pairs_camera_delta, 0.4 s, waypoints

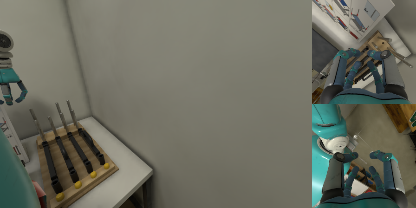R 117 -88 -489, 13 96 26, -68 28 -68, 40, tips 0 -27 123, 27 0 123, 0 27 123, -27 0 123. L -565 -14 451, -19 91 37, -72 -38 58, 27, tips 0 20 123, 20 0 123, 0 -20 123, -20 0 123. Base. Head 43 23. Camera 437, 0 -92 -39

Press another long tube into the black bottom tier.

R: position x=+0 y=+0 z=+0 grip=+1 index index_x=+0 index_y=+0 index_z=+0 middle middle_x=+0 middle_y=+0 middle_z=+0 ring ring_x=+0 ring_y=+0 ring_z=+0 | L: position x=-32 y=-29 z=+67 rotation rx=+0.2 ry=+25.7 rz=+10.6 grip=-1 thumb thumb_x=+0 thumb_y=-1 thumb_z=-1 index index_x=+1 index_y=+0 index_z=-1 middle middle_x=+0 middle_y=+0 middle_z=+0 ring ring_x=+0 ring_y=+0 ring_z=+0 | base forward=+0 left=+0 turn_left=+0.0 | head pan=-0.1 tilt=+0.0
